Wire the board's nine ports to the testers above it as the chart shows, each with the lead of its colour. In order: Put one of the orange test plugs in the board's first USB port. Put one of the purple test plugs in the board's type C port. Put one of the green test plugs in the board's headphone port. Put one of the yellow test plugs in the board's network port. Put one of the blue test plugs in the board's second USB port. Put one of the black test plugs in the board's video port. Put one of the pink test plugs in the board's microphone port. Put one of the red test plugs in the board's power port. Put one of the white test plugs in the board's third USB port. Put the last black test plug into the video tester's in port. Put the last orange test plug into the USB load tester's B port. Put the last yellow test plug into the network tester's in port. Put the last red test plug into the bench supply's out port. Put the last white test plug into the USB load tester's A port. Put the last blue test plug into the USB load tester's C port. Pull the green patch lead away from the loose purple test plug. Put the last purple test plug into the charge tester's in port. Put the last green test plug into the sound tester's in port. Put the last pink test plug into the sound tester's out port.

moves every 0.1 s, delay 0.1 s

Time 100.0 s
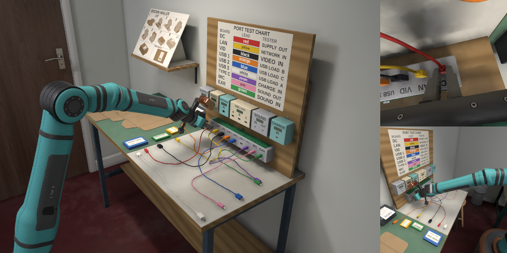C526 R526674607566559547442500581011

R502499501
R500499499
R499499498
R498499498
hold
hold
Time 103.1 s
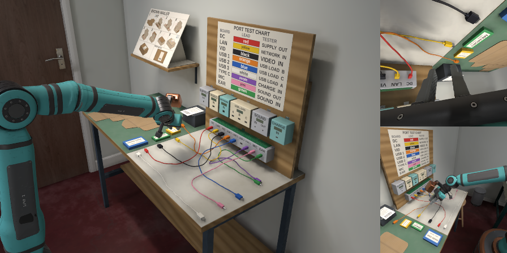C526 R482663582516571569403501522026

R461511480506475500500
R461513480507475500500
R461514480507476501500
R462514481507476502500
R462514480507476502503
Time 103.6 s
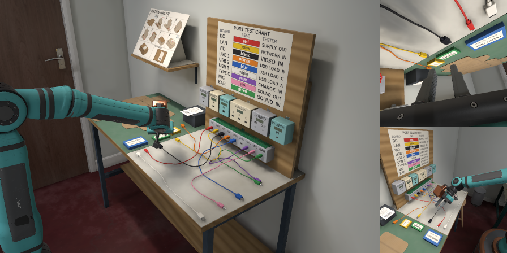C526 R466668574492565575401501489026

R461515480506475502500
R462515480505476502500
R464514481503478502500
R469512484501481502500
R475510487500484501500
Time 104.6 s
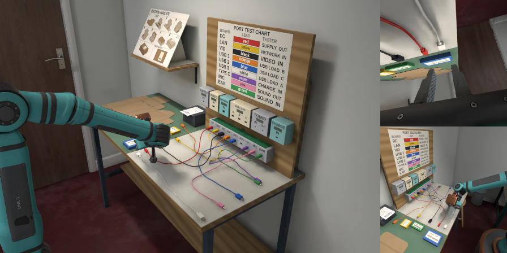C526 R445676563455558568416500445029

hold
R496508505500499500500
R492517511500498499500
R489527516
R488531518
R489530515500499500500
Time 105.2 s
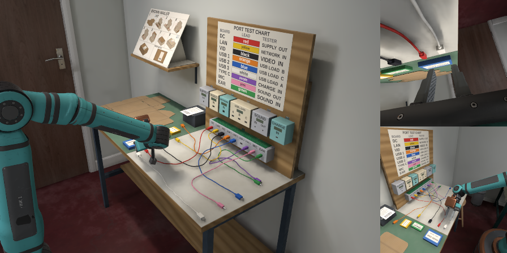C526 R443680566454558567417500444029

R491527512
R495519507
R497513503
hold
hold
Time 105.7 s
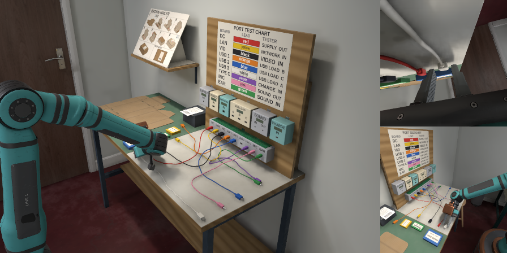C526 R440690570454558567418500443029

hold
R499500499500500500471
hold
hold
hold
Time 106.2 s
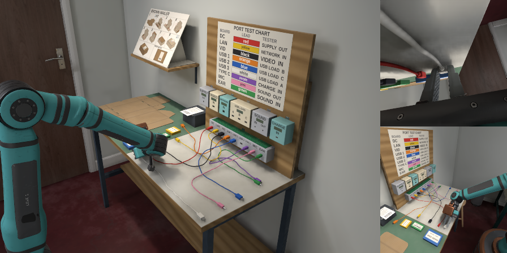C526 R440691570454558567418500443016

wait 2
R501490499500503500500
R504481499500507500500
R510471498501513500500
R517467496501517500500
R529467494501521500500
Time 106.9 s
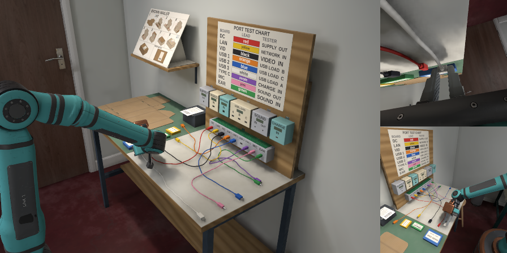C526 R442686570459558571413500450016

R542470492500523500500
R554475490500525499500
R561480489500525499500
R565482488500525499500
R567483488500525500500
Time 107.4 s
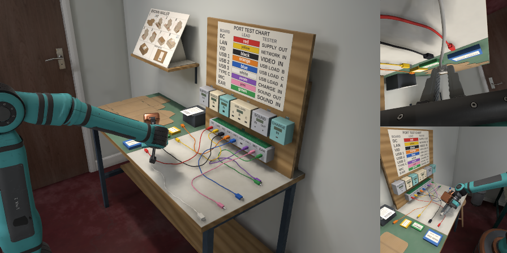C526 R460676567483558580402500479016

R568484488500525500500
R569485488500526499500
R569487487500526499500
R569488488500526499500
R569489487500525499500
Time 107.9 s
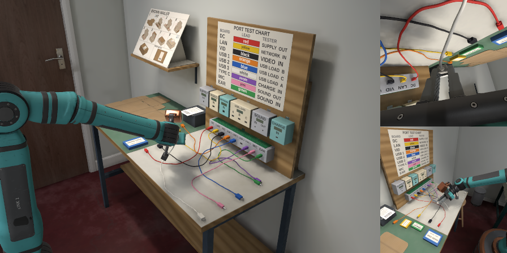C526 R487670563510558581401499513016

R569491488500525499500
R568492488500525499500
R569493488500525499500
R568493488500526499500
R568494489500526499500
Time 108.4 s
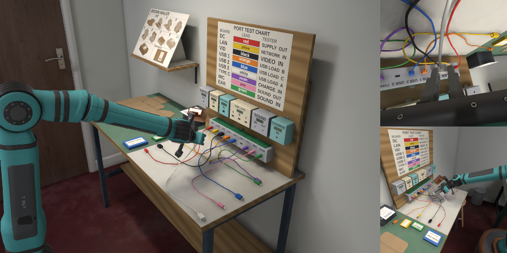C526 R517667558538558572412499548016

R567495491500526499500
R565497494500525499500
R558499500500523499500
R550501504500520499500
R539502508500517499500
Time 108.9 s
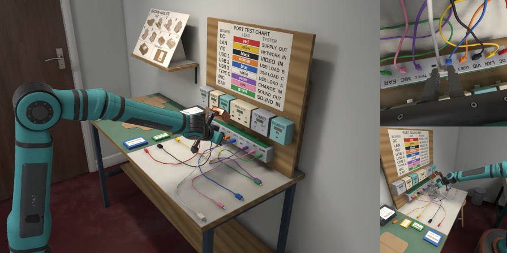C526 R540667557558558557430499572016

R530502509500513499500
R519501508500509499500
hold
hold
hold
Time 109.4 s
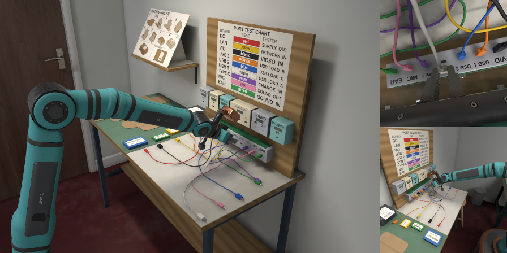C526 R550668560566558548441499581016

hold
hold
R502506502
R506512504499501500500
R509518506
R510518506
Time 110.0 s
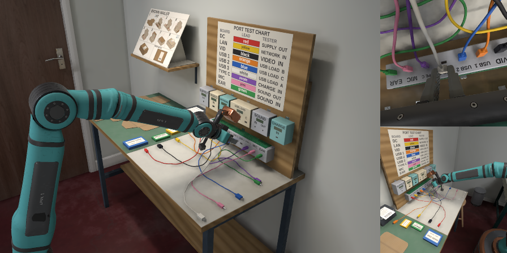C526 R550669560566558548442500581016

R508512506
R507506505
R506502505
R506499504
R506498505
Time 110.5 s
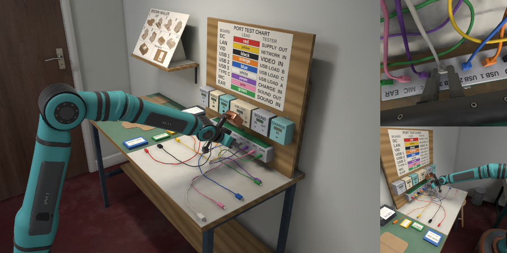C526 R554675563566559547442500582016

R507498505
R508499506
R509499507
R508499506
hold
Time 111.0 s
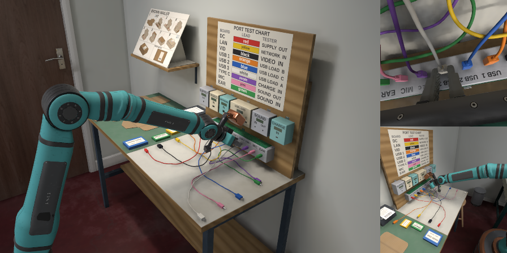C526 R556674564566559546442500582016

hold
hold
R502500501
R500500500
R499500499
R498499498
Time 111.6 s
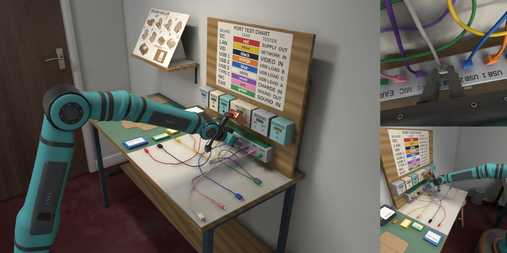C526 R557674564566559547442500582016

hold
R498499498
hold
hold
R498499499500500500512
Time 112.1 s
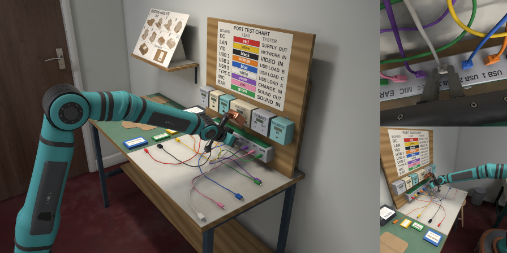C526 R556674564567558547442500582016

hold
hold
R499499499
R494496497
R486491492500499500500
R473484487500497500500
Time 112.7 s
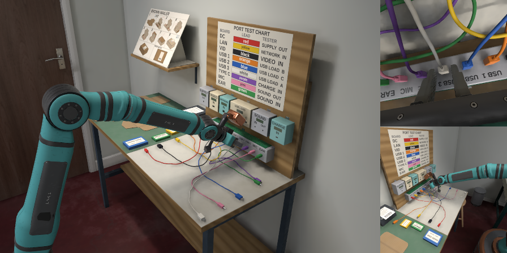C526 R556674564566558547442500582028

R461478484500493500500
R452477488499488501500
R448481496499482502500
R448486506498478502500
R450489512499475501500
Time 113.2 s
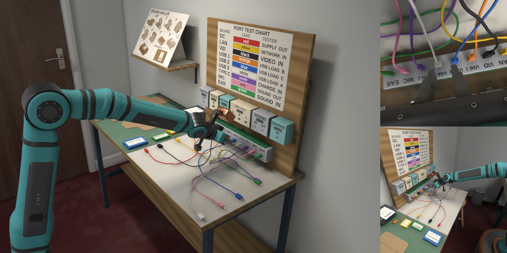C526 R542668559561559553434500575028

R451491515499473501500
R453492516499473501500
R453492516498473502500
R454493517498473502500
R454495516498473502503
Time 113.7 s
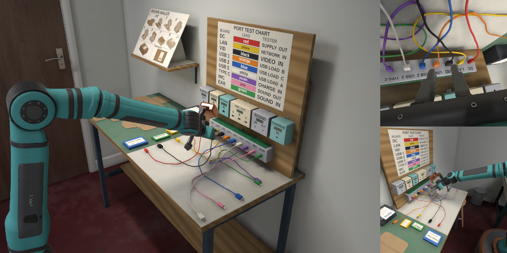C526 R523664564539561569413501548028

R454497516498473501500
R453500516498473501500
R453505516498473501500
R453509517498473501500
R454513516498473501500
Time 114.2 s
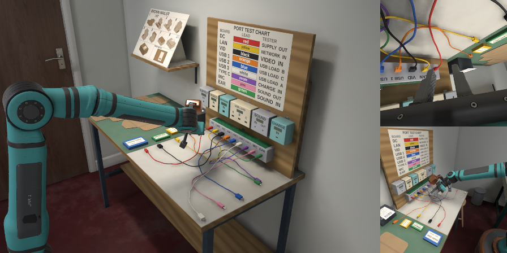C526 R505664571512564576401501515031

R454515516498473501500
R454516516497473501500
R453517516497473500500
R453517516497473500500
R456516515498475500500
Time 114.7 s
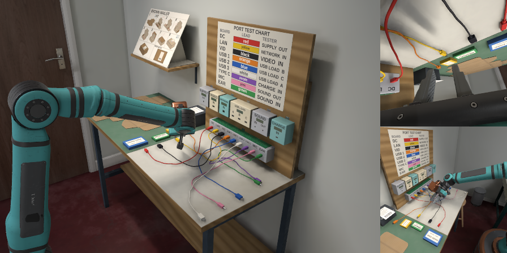C526 R487670577484566573402501479031

R459515514498476500500
R465513511498480500500
R471510509498483500500
R480506506499488500500
hold
